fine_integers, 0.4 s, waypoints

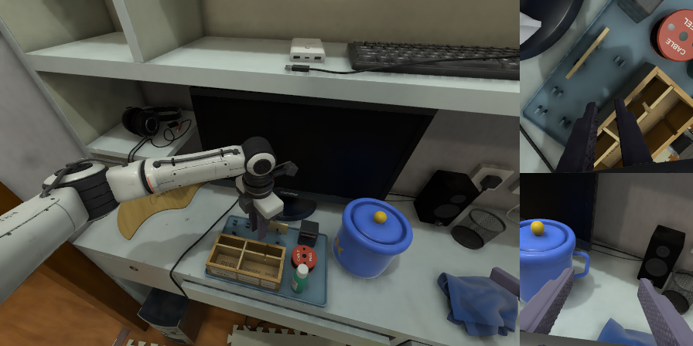R 418 -392 225, 84 34 -42, 37 -93 0, 81. L 471 104 93, -1 0 -100, -65 -76 0, 22. Base. Head 14 42. Camera 151 20 607, 72 18 -67, 24 -97 0
41816,-39208,22502,-24414,-4753,-15599,8086,47121,10407,9346,29464,-10853,-107,2181,0,0,0,2441,7334

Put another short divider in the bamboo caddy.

41814,-39205,22499,-24406,-4758,-15598,8086,51844,8390,8930,24695,-19447,14,2481,-5,3,1,2448,7332
